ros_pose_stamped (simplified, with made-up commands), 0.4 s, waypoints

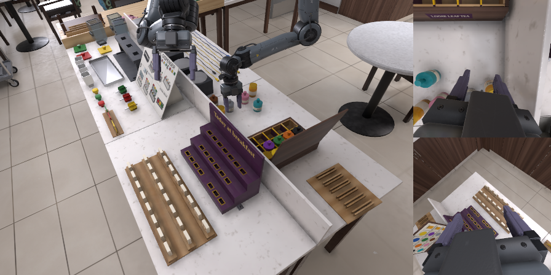R 571 -180 508, 65 0 -76, 0 -100 0, 94. L 240 -8 110, 24 9 -97, 37 -93 0, 54. Base. Camera 1192 -8 922, -67 -10 -73, -8 99 -6
right_pose: {position: {x: 0.5709, y: -0.1795, z: 0.5079}, orientation: {x: -0.939, y: 0.001, z: -0.345, w: 0.000}}
right_gripper: {position: 0.0940}
left_pose: {position: {x: 0.2404, y: -0.0082, z: 0.1096}, orientation: {x: -0.974, y: -0.188, z: -0.127, w: 0.024}}
left_gripper: {position: 0.0545}
base: {forward: 0.0000, left: 0.0000, turn_left: 0.000}

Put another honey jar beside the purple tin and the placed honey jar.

right_pose: {position: {x: 0.5707, y: -0.1800, z: 0.5079}, orientation: {x: -0.939, y: 0.001, z: -0.345, w: 0.000}}
left_pose: {position: {x: 0.2056, y: -0.0728, z: 0.0945}, orientation: {x: -0.977, y: -0.161, z: -0.139, w: 0.024}}
